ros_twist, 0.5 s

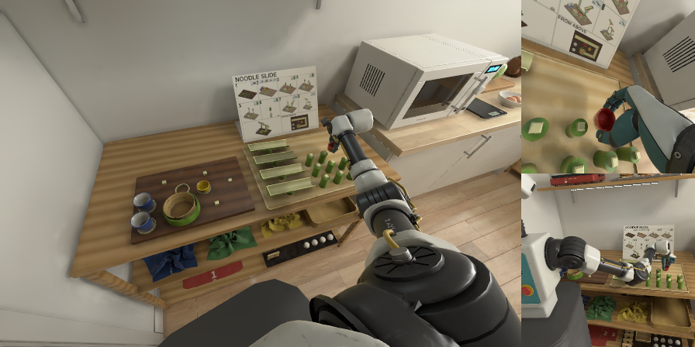R 507 -651 878, 1 0 -100, 80 -60 0, 40, tips 15 17 125, 23 73 125, 7 72 125, -10 41 58, -21 40 53. Base. Head -29 47. Camera 78 -45 1450, 57 -32 -75, -48 -88 1

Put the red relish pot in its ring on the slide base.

twist: {linear: {x: 0.041, y: 0.223, z: 0.033}, angular: {x: -0.01, y: 0.00, z: 0.65}}
gripper: {position: 0.026}
thumb: {thumb_x: 0.000, thumb_y: 0.000, thumb_z: 0.000}
index: {index_x: 0.000, index_y: 0.000, index_z: 0.000}
middle: {middle_x: 0.000, middle_y: 0.000, middle_z: 0.000}
ring: {ring_x: 0.000, ring_y: 0.001, ring_z: -0.003}
little: {little_x: -0.001, little_y: 0.002, little_z: -0.003}
cmd_vel: {linear: {x: 0.000, y: 0.000}, angular: {z: 0.000}}
head: {pan: 0.00, tilt: 0.00}
